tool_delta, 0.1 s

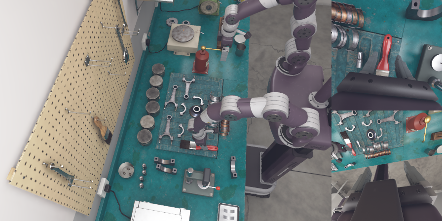R 254 995 879, 0 100 0, 17 0 99, 94. L 175 1376 536, 33 94 -6, -16 0 -99, 50. Camera 2357, -3 88 48, 100 4 0

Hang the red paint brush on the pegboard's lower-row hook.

R500500500 L499500503
